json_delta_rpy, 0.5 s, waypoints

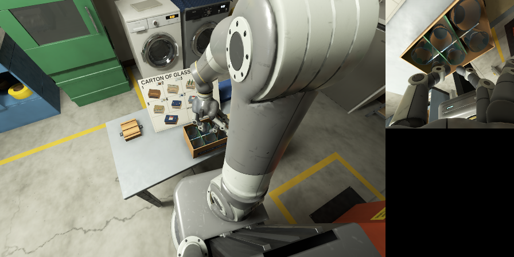R 368 -14 158, -25 -2 -97, -51 -85 15, 12, tips 0 -10 175, 30 124 157, 0 25 177, -30 126 155. Base. Camera 7 140 772, 52 -13 -84, -24 -97 0

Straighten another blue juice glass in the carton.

{"arm": {"position": {"x": 10.8, "y": -69.8, "z": 0.9}, "rotation": {"roll": -0.2, "pitch": 0.4, "yaw": -5.5}, "thumb": {"thumb_x": 0.0, "thumb_y": -0.6, "thumb_z": -0.4}, "index": {"index_x": 0.0, "index_y": 4.3, "index_z": -4.3}, "middle": {"middle_x": 0.0, "middle_y": 1.0, "middle_z": 1.0}, "ring": {"ring_x": 0.0, "ring_y": -0.4, "ring_z": 0.3}}}
